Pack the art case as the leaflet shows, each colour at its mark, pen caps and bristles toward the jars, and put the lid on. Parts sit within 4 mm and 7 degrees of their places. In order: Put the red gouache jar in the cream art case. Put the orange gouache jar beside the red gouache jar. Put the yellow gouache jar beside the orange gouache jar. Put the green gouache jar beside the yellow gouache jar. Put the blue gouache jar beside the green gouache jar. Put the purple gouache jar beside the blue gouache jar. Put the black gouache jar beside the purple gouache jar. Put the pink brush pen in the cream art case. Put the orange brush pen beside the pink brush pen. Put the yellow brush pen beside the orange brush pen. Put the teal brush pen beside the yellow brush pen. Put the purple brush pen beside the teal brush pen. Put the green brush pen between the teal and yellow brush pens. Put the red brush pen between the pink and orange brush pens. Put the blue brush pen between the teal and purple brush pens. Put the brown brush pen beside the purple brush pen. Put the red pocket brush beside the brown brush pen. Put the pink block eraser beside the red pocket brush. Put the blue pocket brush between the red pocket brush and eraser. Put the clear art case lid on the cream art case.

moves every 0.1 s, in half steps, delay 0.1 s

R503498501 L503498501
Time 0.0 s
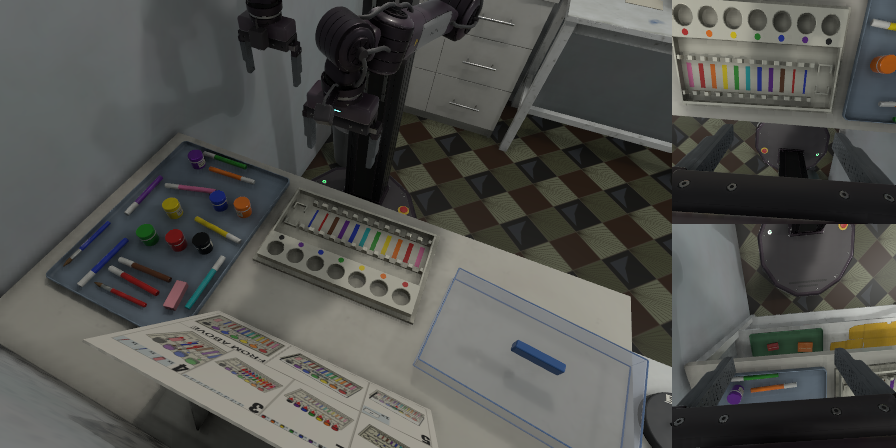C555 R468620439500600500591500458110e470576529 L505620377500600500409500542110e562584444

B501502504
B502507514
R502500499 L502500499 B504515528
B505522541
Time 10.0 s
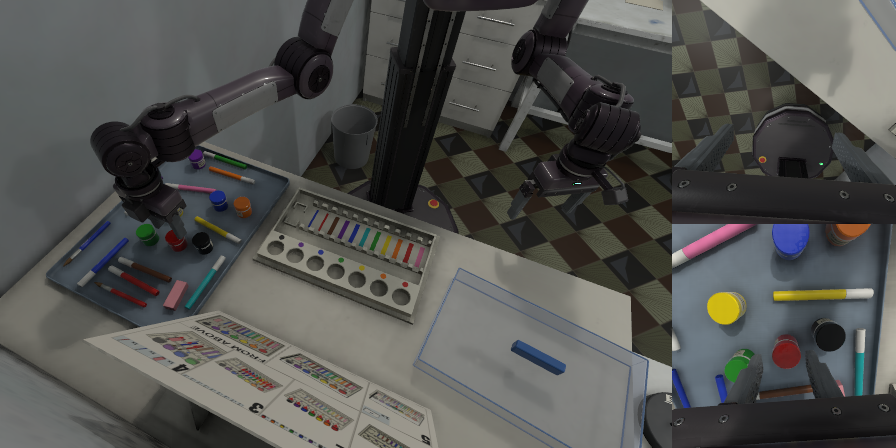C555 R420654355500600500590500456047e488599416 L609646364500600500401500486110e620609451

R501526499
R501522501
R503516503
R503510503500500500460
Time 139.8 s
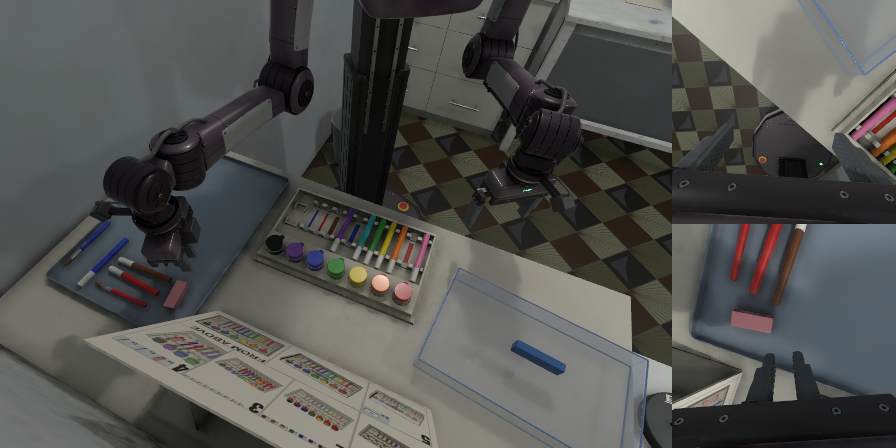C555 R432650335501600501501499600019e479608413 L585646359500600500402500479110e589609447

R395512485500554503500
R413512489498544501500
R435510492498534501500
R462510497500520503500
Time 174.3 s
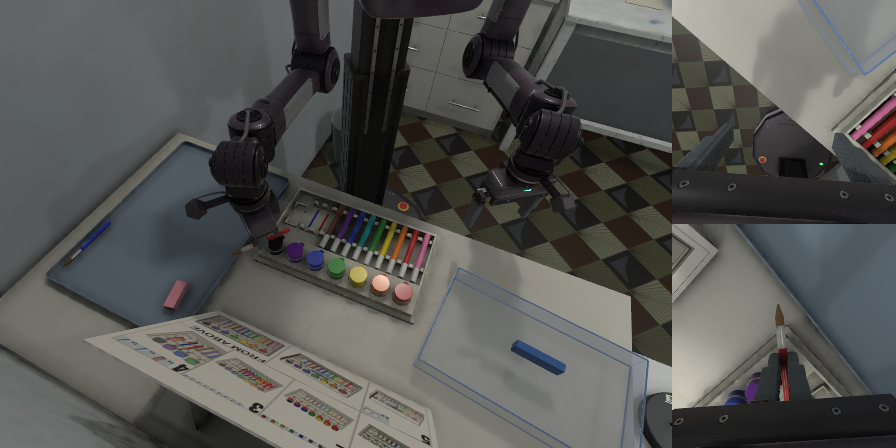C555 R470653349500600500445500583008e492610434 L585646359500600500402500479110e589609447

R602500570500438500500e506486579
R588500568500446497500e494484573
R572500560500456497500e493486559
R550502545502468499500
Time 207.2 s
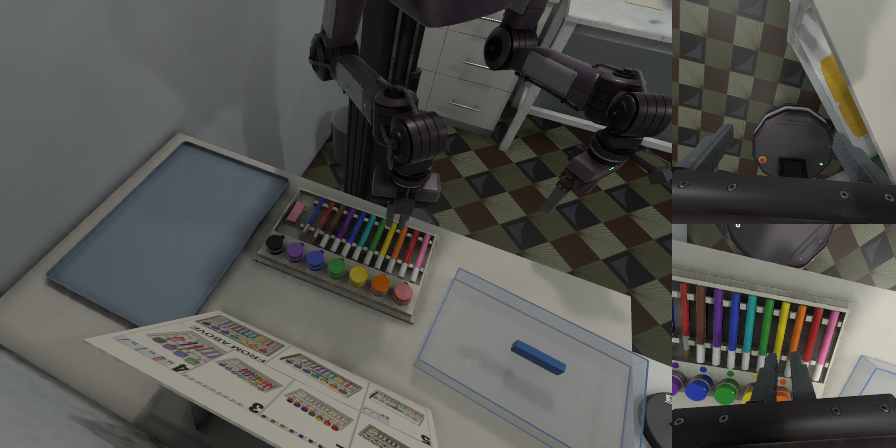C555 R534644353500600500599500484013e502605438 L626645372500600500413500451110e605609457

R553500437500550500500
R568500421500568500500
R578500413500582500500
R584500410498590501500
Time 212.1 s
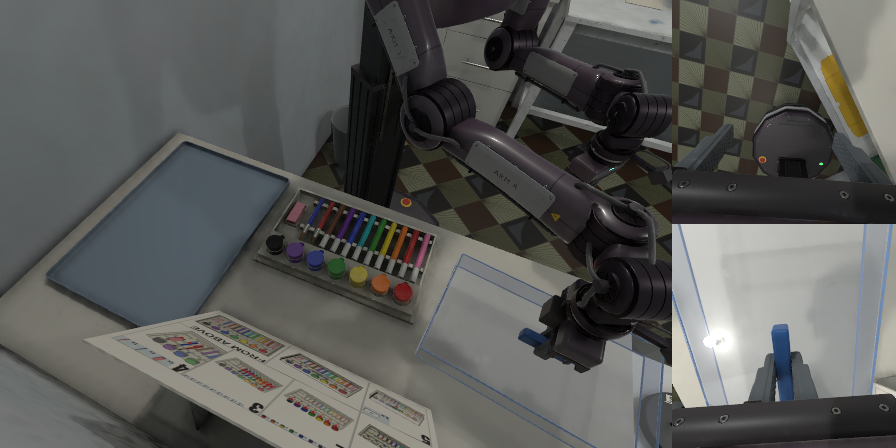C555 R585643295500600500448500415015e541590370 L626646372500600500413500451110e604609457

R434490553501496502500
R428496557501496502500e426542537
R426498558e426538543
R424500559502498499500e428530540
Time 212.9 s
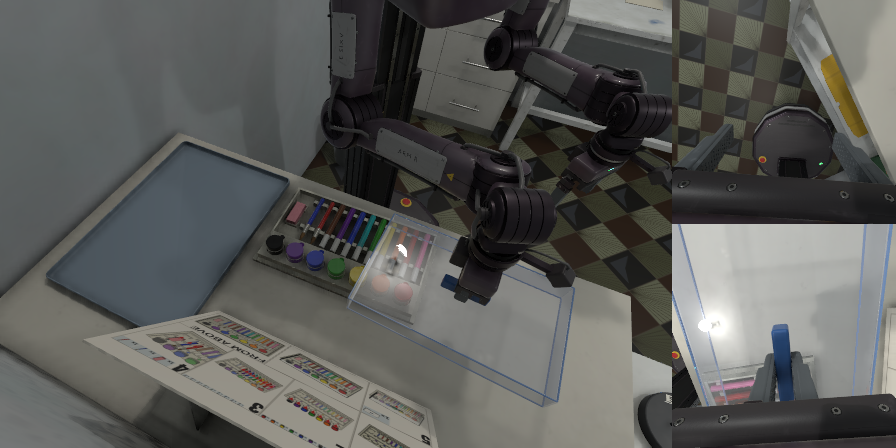C555 R556641318500600500453500412015e508606387 L626646372500600500413500451110e604609457

R426498558500496500500
R426500558501496502500
R426500558501496502500
R426498558
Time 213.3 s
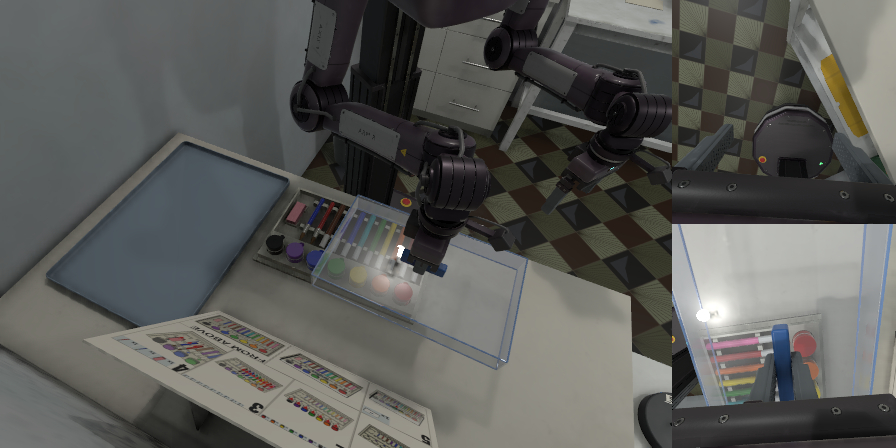C555 R540641331500600500456500410015e493607400 L626646372500600500413500451110e604609457

R426498558501496502500
R425500556
R427500556500498500500
R436498550
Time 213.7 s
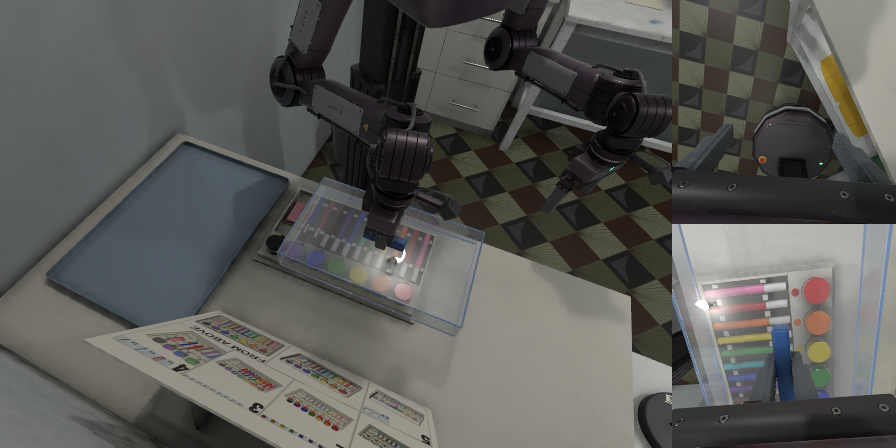C555 R523641344500600500459500409015e483604416 L626646372500600500413500451110e605609457

R445498542501500502500
R460500530
R476500520
R489498511
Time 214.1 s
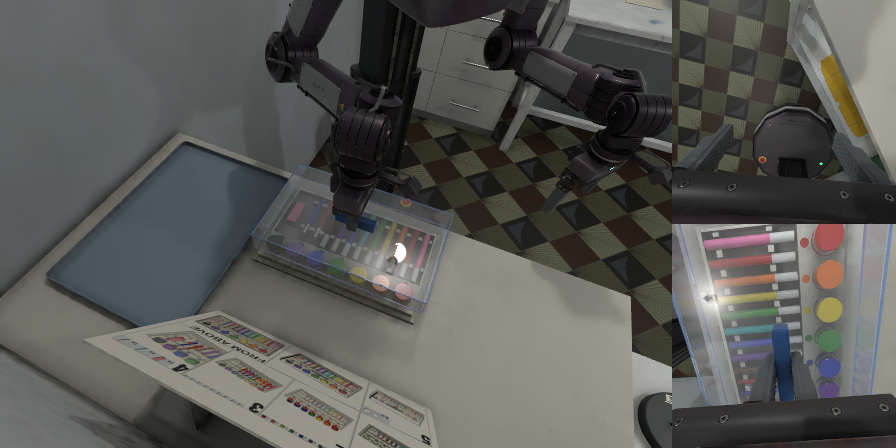C555 R512641353500600500460500408015e480601429 L626646372500600500413500451110e605609457

hold
hold
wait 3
R501498504
hold
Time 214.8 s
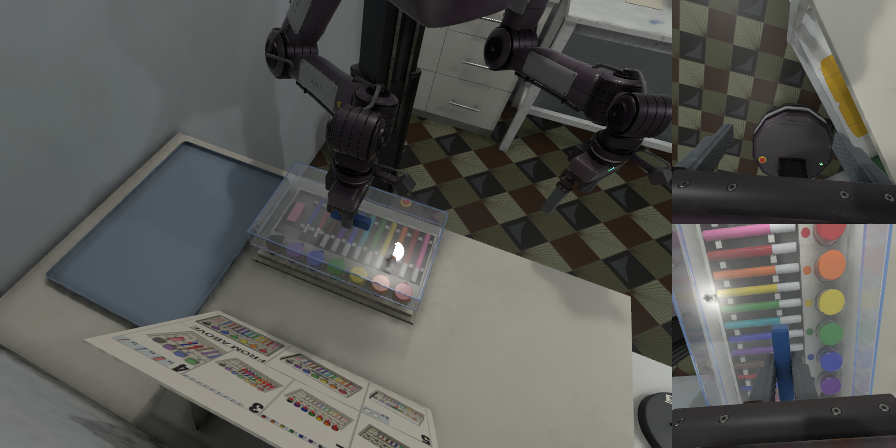C555 R510641354500600500460500408015e480601431 L626646372500600500413500451110e605609457

R503496503
hold
hold
R500502504
R500508504497500499500
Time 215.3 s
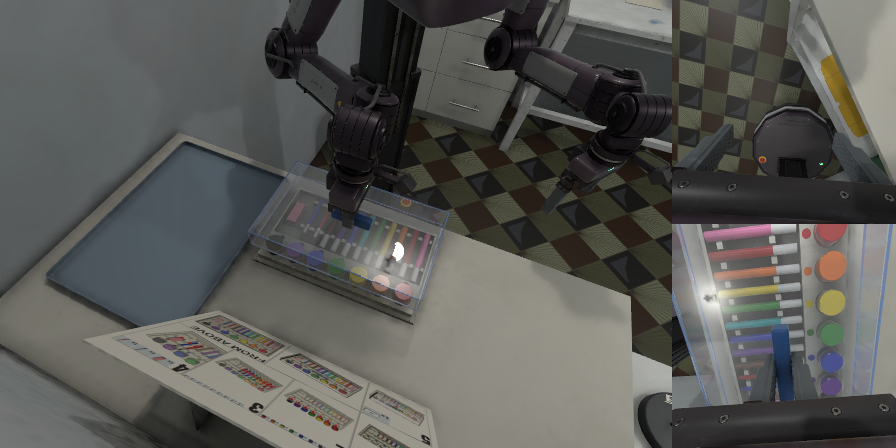C555 R511641354500600500460500408015e480601431 L626646372500600500413500451110e605609457

R500516506496500500500
R501522508494500500500
R500522506
R502520506498500501500
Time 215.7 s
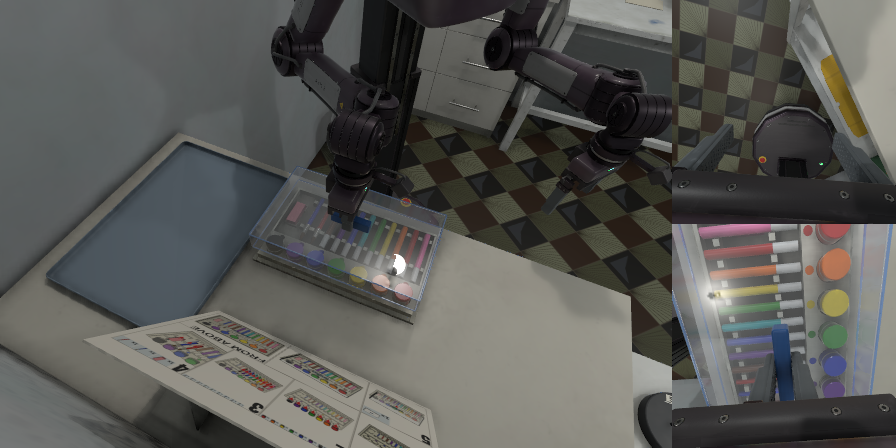C555 R510645354500600497460498408015e484601435 L626646372500600500413500451110e605609457

R501516502498500501500
R502510499497498499500
R503506501
R501504502
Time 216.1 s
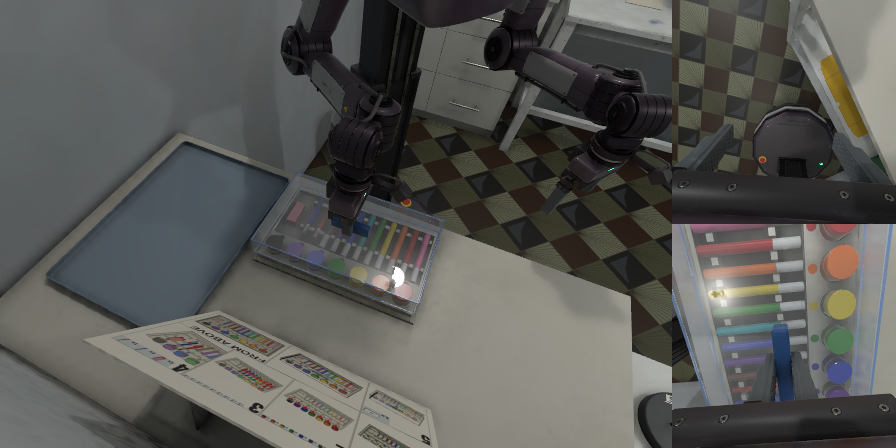C555 R511649354501600496461497408015e488602437 L626646372500600500413500451110e605609457

R500506500
R500508500503500501500
R501506502
R501506502503500501500
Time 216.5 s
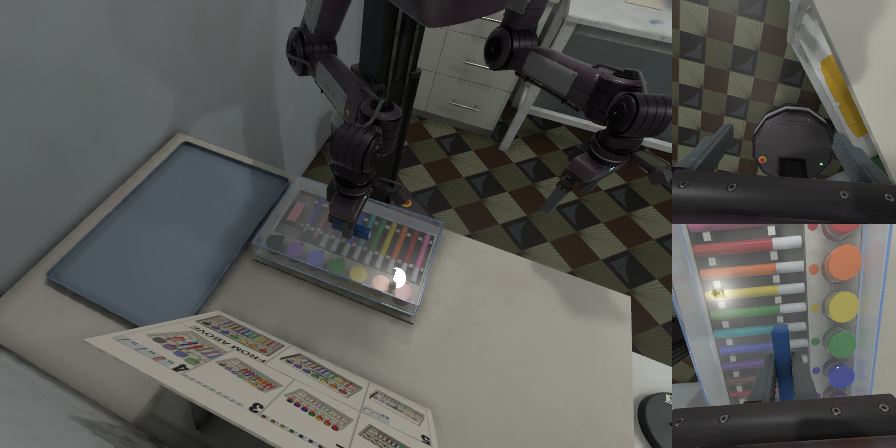C555 R511651354500600497461497408015e490603437 L626646372500600500413500451110e605609457

R501504502503500501500
R501500502503500501500
hold
hold
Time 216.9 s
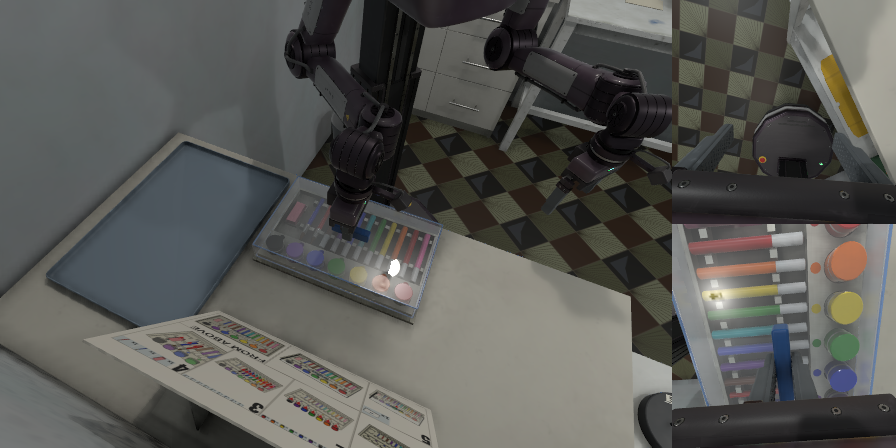C555 R511653354499600499461499408015e489603435 L626646372500600500413500451110e605609457

R499500503
hold
R501502502
R501502502
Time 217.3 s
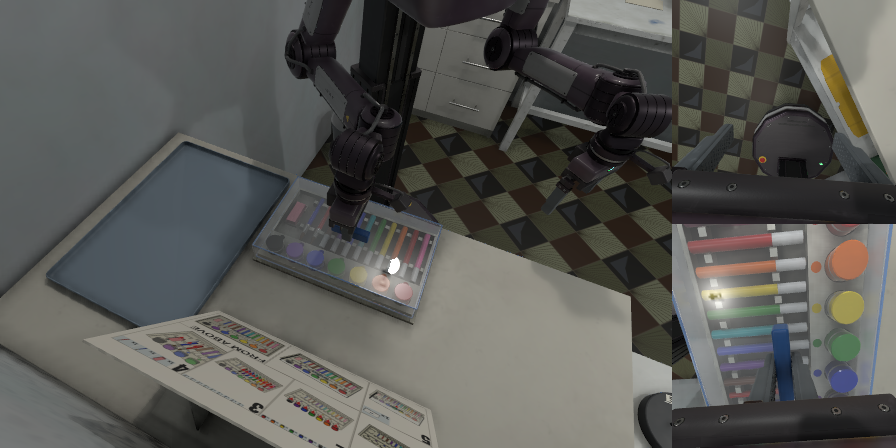C555 R511653354499600499461499408015e490603435 L626646372500600500413500451110e605609457

R501502504
R501504502500500500528
hold
hold
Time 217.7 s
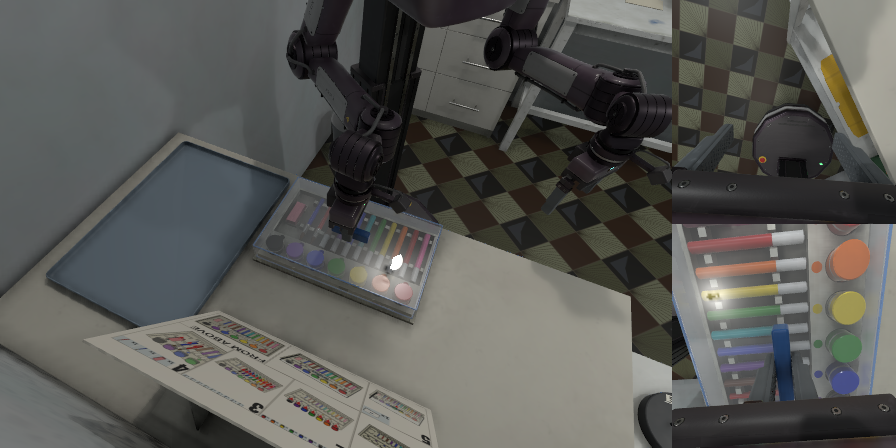C555 R511654354500600500460500408016e491603435 L626646372500600500413500451110e605609457

hold
hold
hold
hold
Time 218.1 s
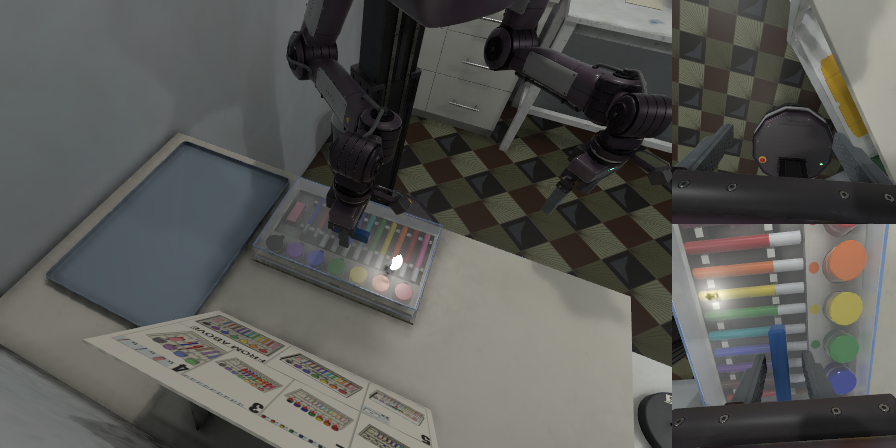C555 R511654353500600499461499408043e491603435 L626646372500600500413500451110e605609457

hold
R503502507
R503496507
R503490507
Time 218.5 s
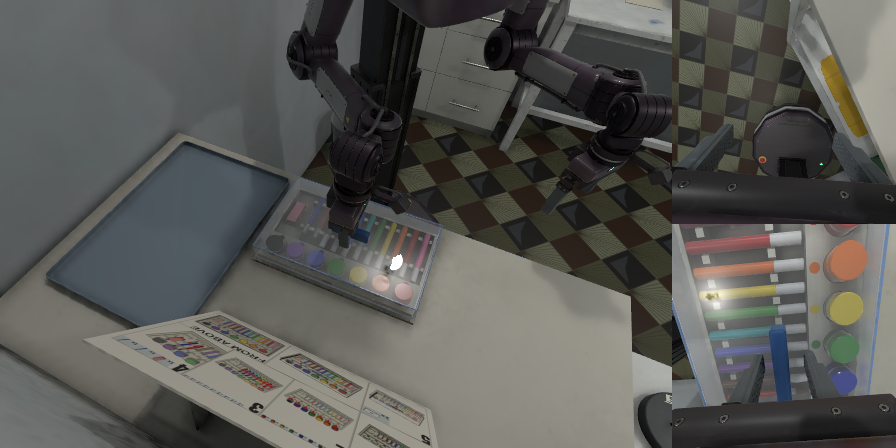C555 R511654354500600499461499408043e491603435 L626646372500600500413500451110e605609457

R500476506
R501464508
R506454517
R513448529500500500540
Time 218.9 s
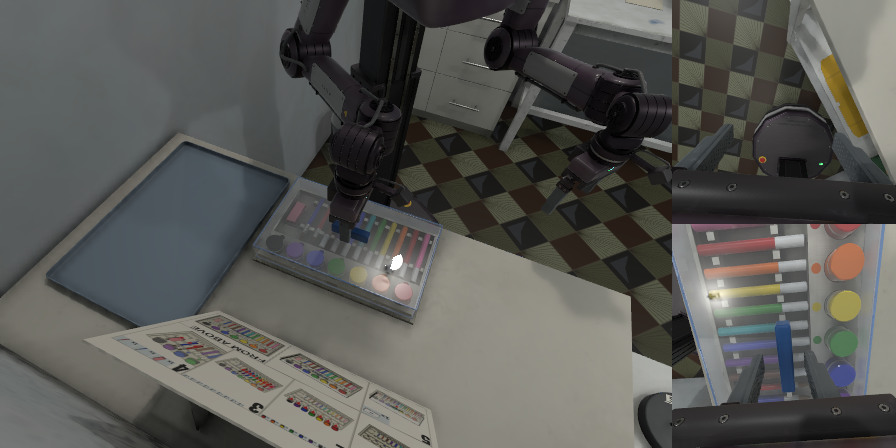C555 R511649355500600500460499408044e486602435 L626646372500600500413500451110e605609457

R518446542500500500540
R524446551500500500540
R524454551502500499540
R523464543502500499540e454472485
